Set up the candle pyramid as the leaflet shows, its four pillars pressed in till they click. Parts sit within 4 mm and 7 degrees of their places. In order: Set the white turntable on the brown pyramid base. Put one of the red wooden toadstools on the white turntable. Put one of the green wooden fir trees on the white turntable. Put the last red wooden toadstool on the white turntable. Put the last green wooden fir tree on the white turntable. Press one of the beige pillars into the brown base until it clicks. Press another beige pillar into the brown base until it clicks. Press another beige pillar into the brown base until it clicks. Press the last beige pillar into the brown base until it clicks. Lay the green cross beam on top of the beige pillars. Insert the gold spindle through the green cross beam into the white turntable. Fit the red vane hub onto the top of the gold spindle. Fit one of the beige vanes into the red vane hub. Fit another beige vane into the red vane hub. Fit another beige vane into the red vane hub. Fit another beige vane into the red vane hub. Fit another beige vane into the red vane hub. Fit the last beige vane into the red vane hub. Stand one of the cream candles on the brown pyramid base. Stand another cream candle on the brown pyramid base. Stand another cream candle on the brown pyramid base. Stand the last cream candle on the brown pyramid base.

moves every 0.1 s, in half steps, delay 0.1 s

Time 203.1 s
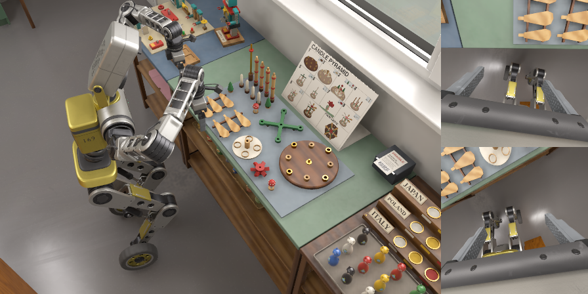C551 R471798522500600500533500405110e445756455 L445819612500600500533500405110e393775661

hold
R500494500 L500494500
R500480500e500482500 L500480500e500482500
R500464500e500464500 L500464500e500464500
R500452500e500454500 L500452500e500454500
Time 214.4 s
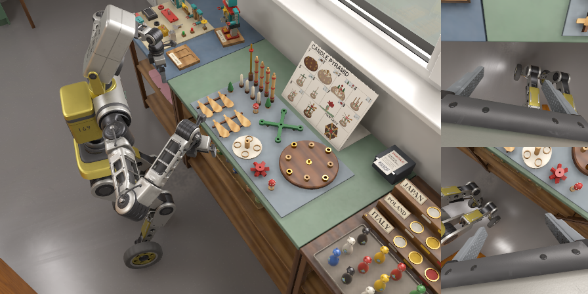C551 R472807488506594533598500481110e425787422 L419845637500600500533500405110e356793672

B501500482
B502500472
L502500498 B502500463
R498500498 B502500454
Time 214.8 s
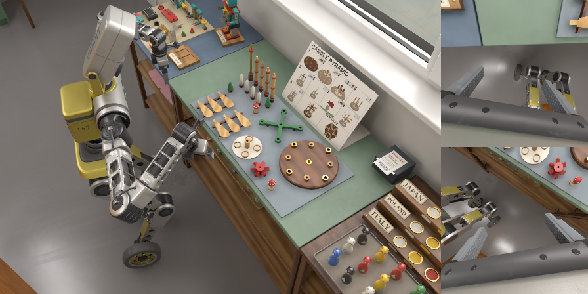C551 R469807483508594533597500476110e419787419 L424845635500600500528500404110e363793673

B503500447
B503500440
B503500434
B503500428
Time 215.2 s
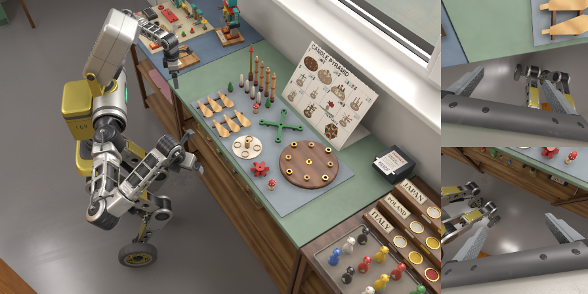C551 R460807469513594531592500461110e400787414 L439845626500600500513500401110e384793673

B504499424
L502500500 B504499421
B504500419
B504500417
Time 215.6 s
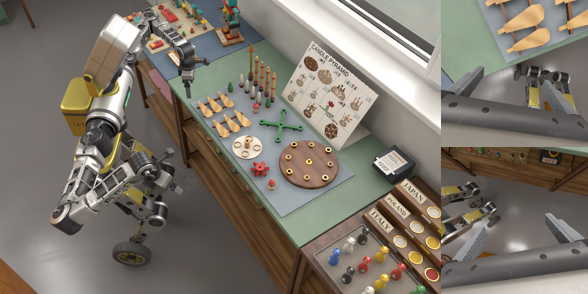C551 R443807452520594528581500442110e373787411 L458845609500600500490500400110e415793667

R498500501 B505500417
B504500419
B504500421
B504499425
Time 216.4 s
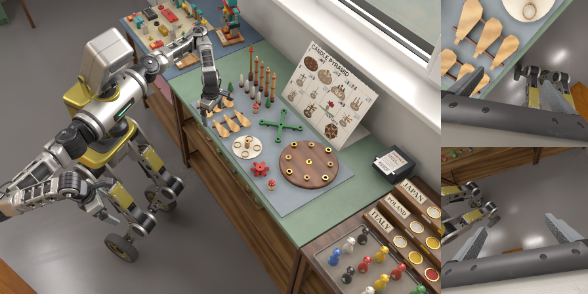C551 R399807430530594516547500412110e318787425 L482845564500600500447500415110e470793635

B502500455
R503500500 B501500463
B501500472
B501500482
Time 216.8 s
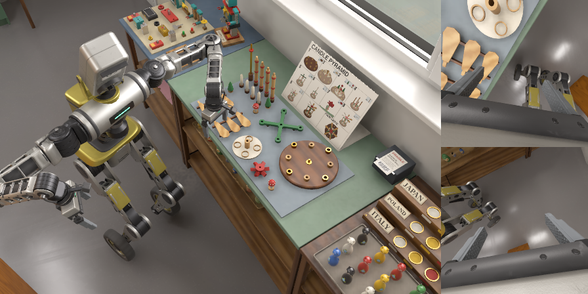C551 R384807428532594512534500406110e303787434 L485845549500600500436500424110e483793621

L500500503 B501500492
R502500501 B504500497
B511500497
B521500494
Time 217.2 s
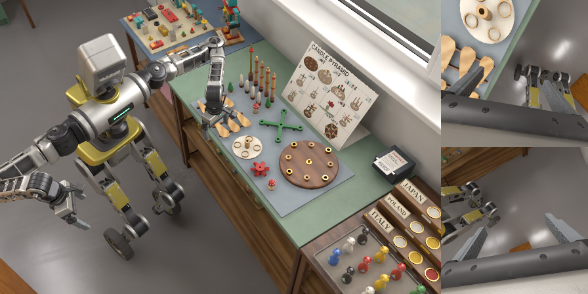C551 R381807427532594510531500405110e300787436 L486845545500600500433500426110e486793617

B532500491
B541499487
B549499485
B556499483
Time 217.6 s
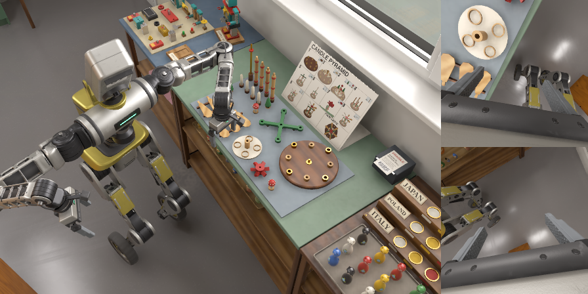C551 R387807419533594509528500404110e307787430 L495845534500600500431500428110e497793606

B562499481
B566499480
B568499479
R498500499 B568499479
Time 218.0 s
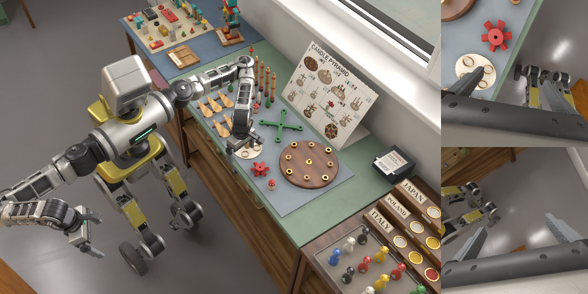C551 R399807401533594508523500403110e320787416 L514845510500600500427500431110e519793582

B568499479
B566498480
B562498481
R500500500 B556499482
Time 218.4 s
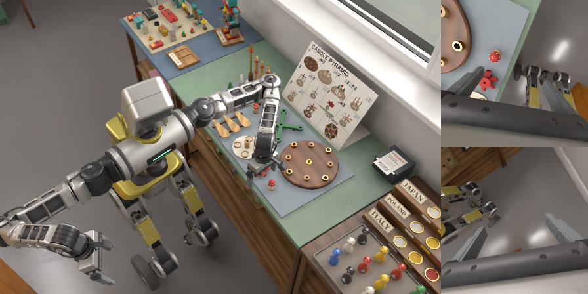C551 R412807379533594506517500401110e333787400 L533845481500600500423500436110e543793553

B550500484
B542500487
B533500490
B524500493
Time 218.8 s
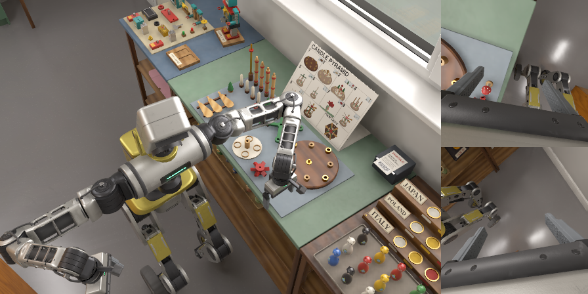C551 R420807363534594504512500401110e343787387 L546845459500600500420500440110e559793530

B514500496
B505500500
B500500507
B499500517
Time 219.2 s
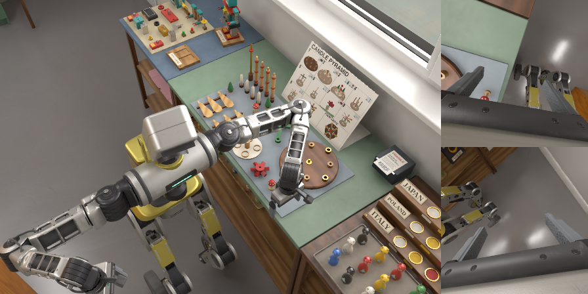C551 R423807357534594504511500401110e346787383 L550845452500600500419500441110e564793522

B500500528
R503500499 B500500537
B500500546
R502500501 L499500502 B500500554
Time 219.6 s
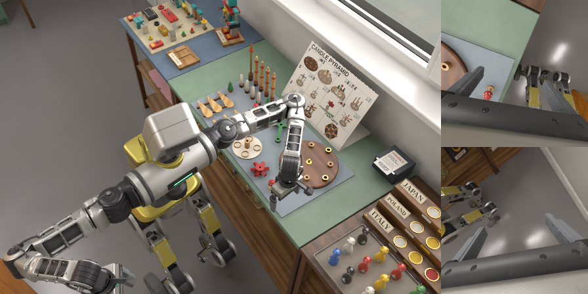C551 R431807356533594506518500402110e352787376 L550845460500600500424500435110e560793532

B501500562
B501500568
L502500501 B500500574
R500500500 B500500577
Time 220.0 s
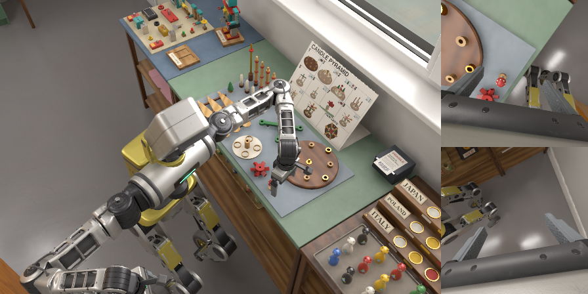C551 R452807356532594512536500407110e371787361 L550845479500600500437500423110e546793551

B500500580
B500500581
B500500582
B500500580
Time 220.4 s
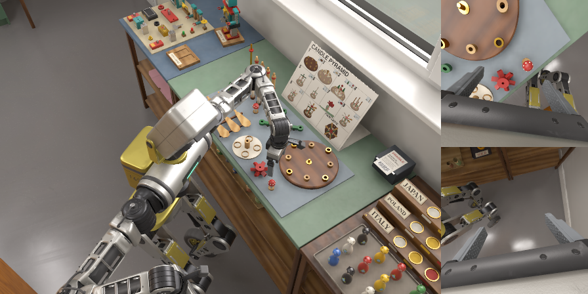C551 R478807361528594519557500418110e398787346 L545845504500600500457500410110e524793573

B500500578
B500500574
B500500569
B499500562
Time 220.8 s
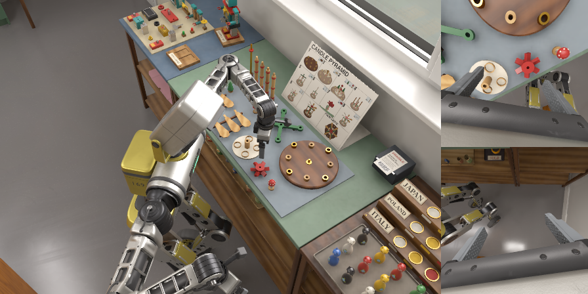C551 R502807371523594525574500433110e428787339 L534845526500600500479500402110e497793589

B499500555
B500500547
B501500538
B500500529
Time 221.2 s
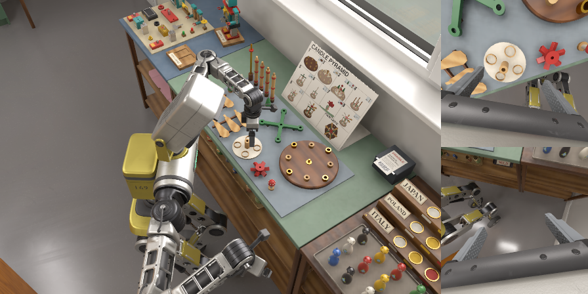C551 R519807384518594529585500448110e453787338 L521845542500600500497500400110e473793597

L500500498 B500500519
R498500498 L500500498 B500500509
L502500498
hold
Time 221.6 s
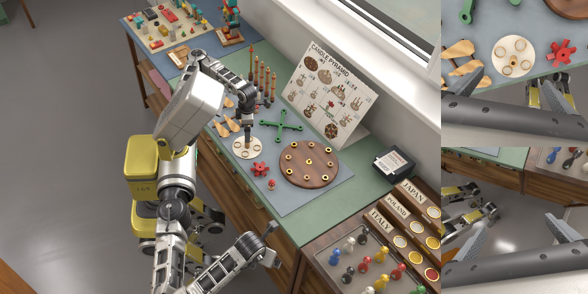C551 R523807387516594530588500452110e458787338 L518845545500600500502500400110e468793598

hold
hold
hold
E514502
E541505
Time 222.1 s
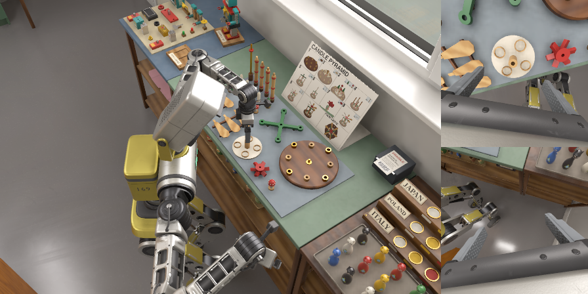C551 R522807387516594530588500452110e457787338 L518845545500600500502500400110e469793597

E575509
E605513
E622515
E623516
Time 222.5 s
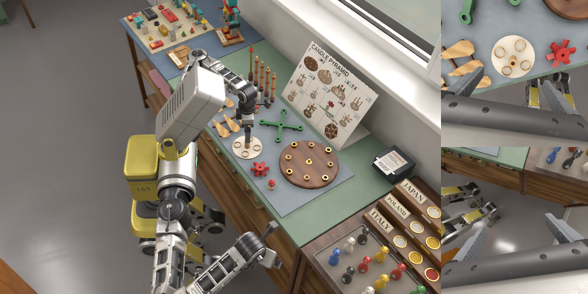C551 R522807387516594530588500452110e457787338 L518845545500600500502500400110e469793597

E605513
E573509
hold
hold
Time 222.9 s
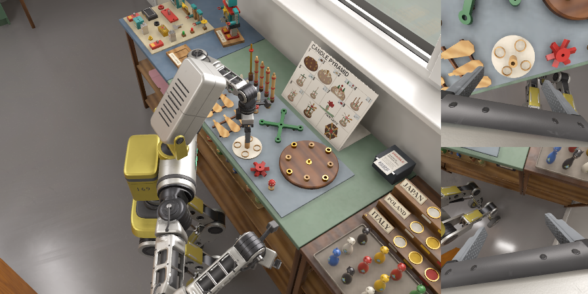C551 R522807387516594530588500452110e457787338 L518845545500600500502500400110e469793597

hold
hold
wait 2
L500502500500500500460
L500508500500500500460
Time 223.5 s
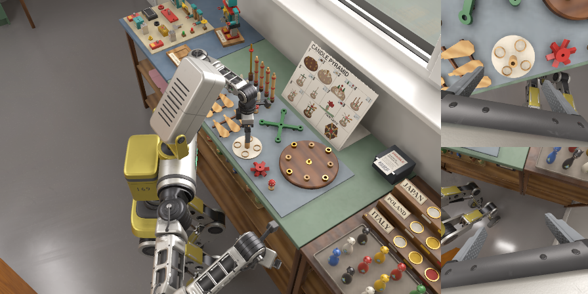C551 R522807387516594530588500452110e457787338 L518845545500600500502500400110e469793597

L501518503500500500471
L501534503
L501544503500498500500
L501546503
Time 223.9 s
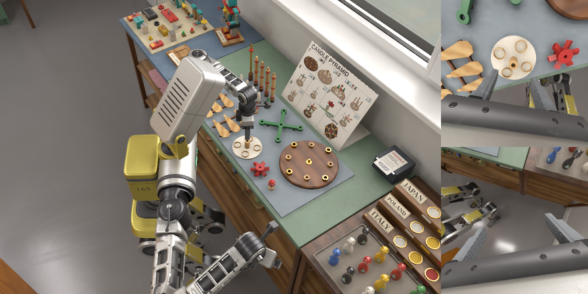C551 R522807387516594530588500452110e457787338 L518850545500600500502500400060e468794597

L501542503
L502532501
L500518500
L500508500
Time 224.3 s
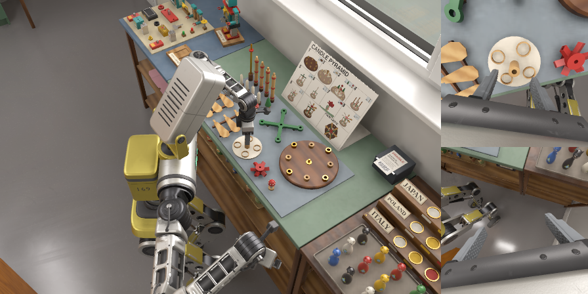C551 R522807387516594530588500452110e457787338 L518857546500600500503500400060e468795597

hold
hold
hold
L502512501500500500488
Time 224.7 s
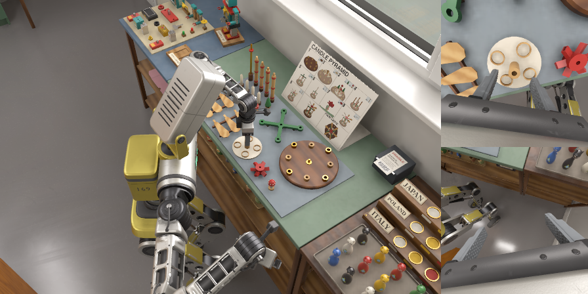C551 R522807387516594530588500452110e457787338 L518859546500600500503500400060e468796597

L503526499
L502542501
L502548501
L500538500
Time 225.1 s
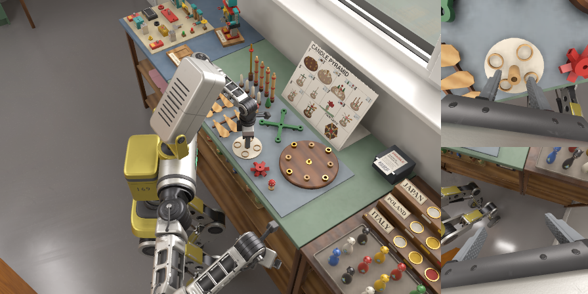C551 R522807387516594530588500452110e457787338 L519865546500600500503500400048e469797597

L500524500
L500510500
hold
hold
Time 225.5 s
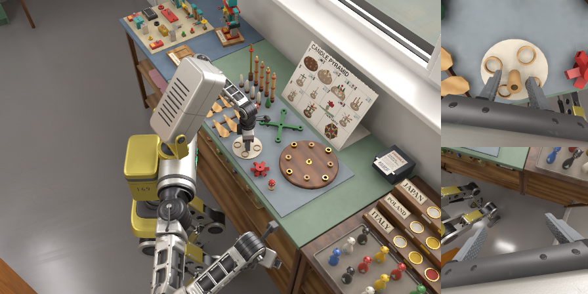C551 R522807387516594530588500452110e457787338 L519870546500600500503500400048e470799597

L500500500500500500460
L500500500500500500460
L500500500500500500460
L500500500500500500478
L500498500
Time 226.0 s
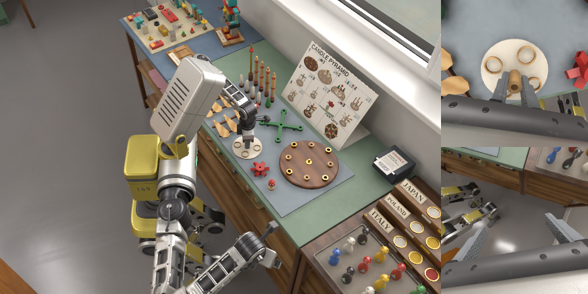C551 R522807387516594530588500452110e457787338 L519870546500600500503500400022e470799597

L500494500
L501488498
L504478498
L509468497
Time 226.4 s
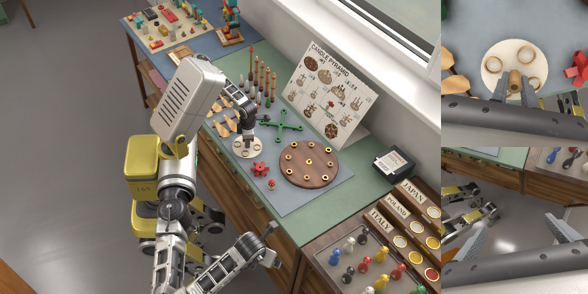C551 R522807387516594530588500452110e457787338 L519867546500600500503500400023e470798597

L526464491
L544464482
L567468474
L583474468
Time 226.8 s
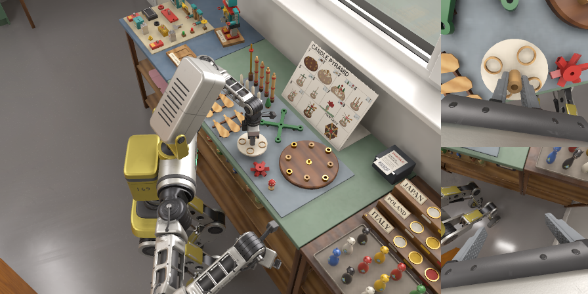C551 R522807387516594530588500452110e457787338 L526860543500600500503500400023e474800596

L596478464e589524459
L599480462e588516454
L601482460
L601486460
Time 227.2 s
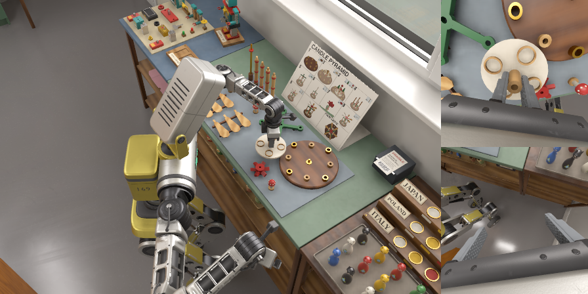C551 R522807387516594530588500452110e457787338 L546856535499600500503500400023e492805587

L602492461
L601496463
L598500464
L593504465
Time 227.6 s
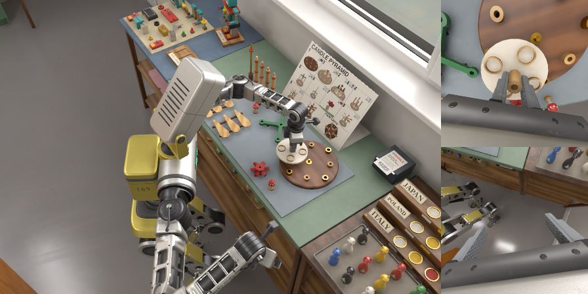C551 R522807387516594530588500452110e457787338 L568854527499600500503500400023e509807573

L575510472
L555512480
L534512490
L518510495
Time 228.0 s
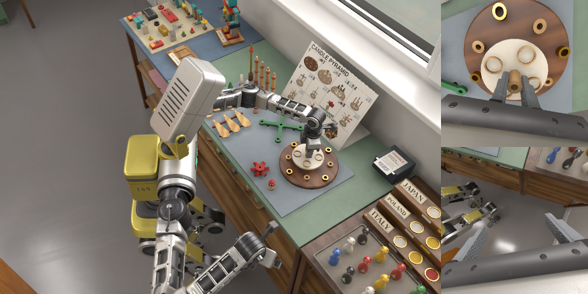C551 R522807387516594530588500452110e457787338 L582856521499600500503500400023e520806558

L506506499
hold
hold
L500500500
hold
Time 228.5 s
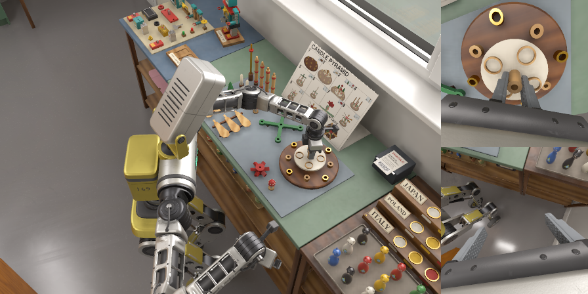C551 R522807387516594530588500452110e457787338 L583857520500600500503500400023e521807556

L500504500
L499508502
L499512502
L499512502
L500512500
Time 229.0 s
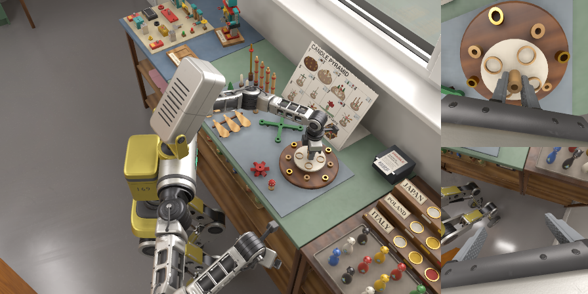C551 R522807387516594530588500452110e457787338 L583859521500600500503500400023e520807556

L500510500
L500510500
L500510500
L500512500
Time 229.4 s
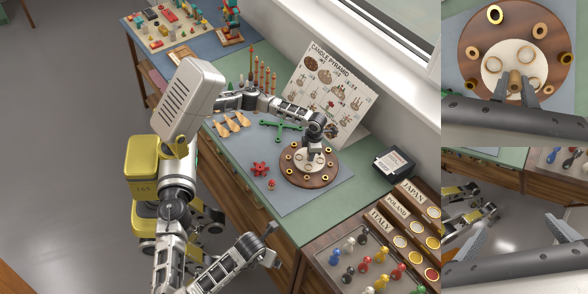C551 R522807387516594530588500452110e457787338 L583861521500600500503500400023e520808556

L500512500
L500508500e502496501
hold
L500500500
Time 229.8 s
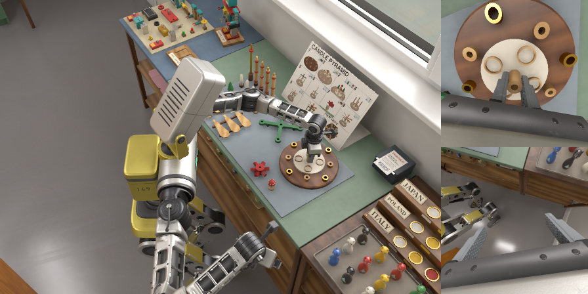C551 R522807387516594530588500452110e457787338 L583864521500600500503500400023e520809556

hold
hold
L500500500500500500525
hold
hold
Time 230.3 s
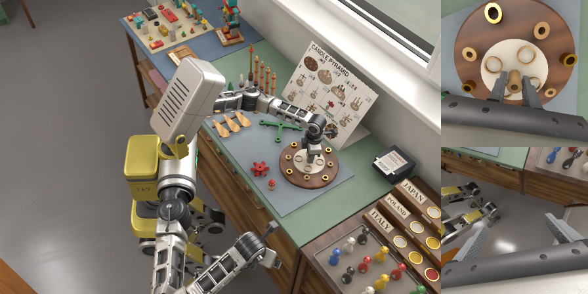C551 R522807387516594530588500452110e457787338 L583864521500600500503500400043e520808556

hold
L500496500
L500488500
L500474500
L499460502
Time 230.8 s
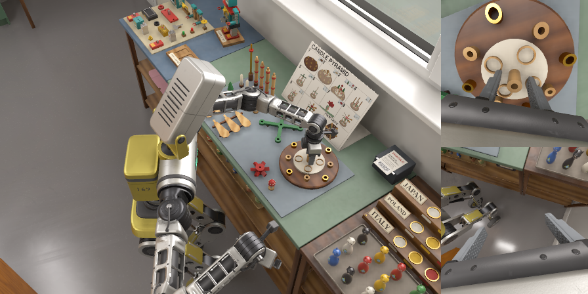C551 R522807387516594530588500452110e457787338 L583863521500600500503500400048e520808556

L494452508500498500500
L488452521500494500500
L477462537501488498500
L463476557502484497500
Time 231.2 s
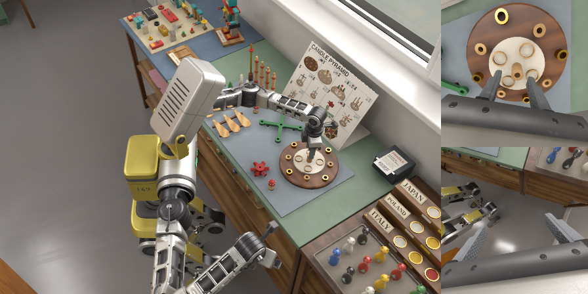C551 R522807387516594530588500452110e457787338 L582853523500600500505500400048e520805559

L451490571502480497500
L444500581501478498500
L443504585501476498500
L442504587502476497500e429490567
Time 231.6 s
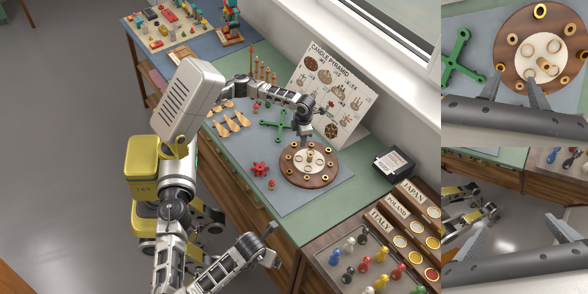C551 R522807387516594530588500452110e457787338 L571850539503600502521501402048e506805577

L442504587501476496500
L441504588501476496500
L441506588502476497500
L442504587502476497500
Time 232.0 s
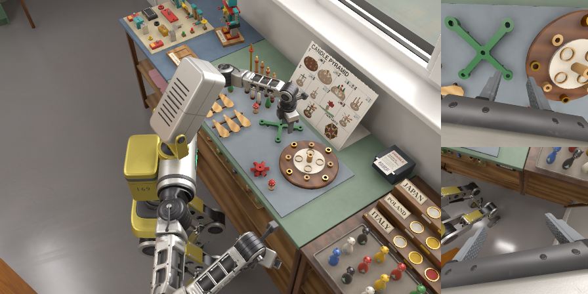C551 R522807387516594530588500452110e457787338 L559851558506600503538501408048e489802590

L442504587502476497500
L442504587502476497500
L442504587502476497500
L442502587502476497500
